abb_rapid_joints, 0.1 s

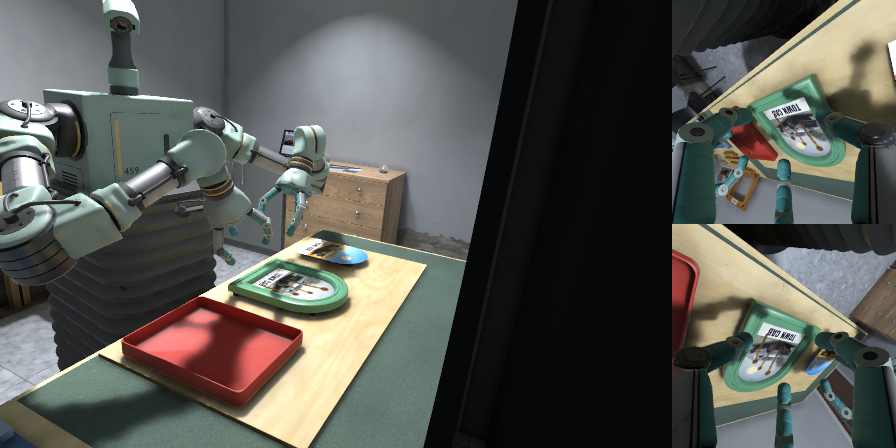R joints 68 24 -60 117 -127 105 135, 402 24 135, -7 50 -86, -12 86 50, 80, tips 0 -48 147, 41 24 146, -41 24 146. L joints 48 52 -32 131 -125 114 126, 382 177 135, 7 -49 -87, -9 86 -50, 80, tips 0 48 147, 42 -24 146, -42 -24 146. Torso joints 334. Base. Camera 985 -553 443, -50 82 -30, 84 54 8
T_ROB_R: MoveAbsJ [67.8,24.4,-60.3,117.3,-126.8,104.9,135.4], vmax, fine, tool0;
T_ROB_R: g_MoveTo 79.6;
T_ROB_R: Set_thumb [0.0,-47.9,146.7];
T_ROB_R: Set_index [41.4,23.9,146.4];
T_ROB_R: Set_middle [-41.1,24.1,146.4];
T_ROB_L: MoveAbsJ [47.9,51.7,-32.4,131.4,-125.4,114.3,126.2], vmax, fine, tool0;
T_ROB_L: g_MoveTo 80.5;
T_ROB_L: Set_thumb [0.0,48.5,146.7];
T_ROB_L: Set_index [41.7,-24.1,146.4];
T_ROB_L: Set_middle [-41.6,-24.0,146.5];
Set_torso [334.3];
Set_base [0.0,0.0,0.0];

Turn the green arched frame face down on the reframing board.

T_ROB_R: MoveAbsJ [67.8,23.9,-61.0,116.5,-127.1,104.9,135.2], vmax, fine, tool0;
T_ROB_R: g_MoveTo 79.9;
T_ROB_R: Set_index [41.7,24.1,146.4];
T_ROB_R: Set_middle [-41.4,24.3,146.4];
T_ROB_L: MoveAbsJ [47.0,51.6,-32.0,131.2,-125.5,114.0,127.6], vmax, fine, tool0;
T_ROB_L: g_MoveTo 80.7;
T_ROB_L: Set_thumb [0.0,47.6,146.0];
T_ROB_L: Set_index [41.9,-24.4,146.5];
T_ROB_L: Set_middle [-41.9,-24.3,146.5];
Set_base [0.1,-0.1,0.0];
